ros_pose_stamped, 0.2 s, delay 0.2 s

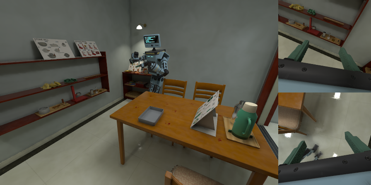R 439 -5 1138, 27 36 -89, 79 -61 0, 102. L 553 223 1143, 69 -68 -26, -70 -71 -1, 80. Base. Camera 1523 1844 1413, -49 -79 -36, -85 53 -1
right_pose: {position: {x: 0.4389, y: -0.0050, z: 1.1379}, orientation: {x: -0.872, y: -0.431, z: -0.207, w: 0.104}}
right_gripper: {position: 0.1020}
left_pose: {position: {x: 0.5530, y: 0.2228, z: 1.1427}, orientation: {x: 0.732, y: -0.305, z: 0.565, w: 0.229}}
left_gripper: {position: 0.0800}
base: {forward: 0.0000, left: 0.0000, turn_left: 0.000}

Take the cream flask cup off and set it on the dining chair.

right_pose: {position: {x: 0.4387, y: -0.0045, z: 1.1380}, orientation: {x: -0.872, y: -0.431, z: -0.206, w: 0.103}}
left_pose: {position: {x: 0.5526, y: 0.2236, z: 1.1426}, orientation: {x: 0.731, y: -0.304, z: 0.565, w: 0.230}}
base: {forward: -0.0358, left: 0.0383, turn_left: -0.092}
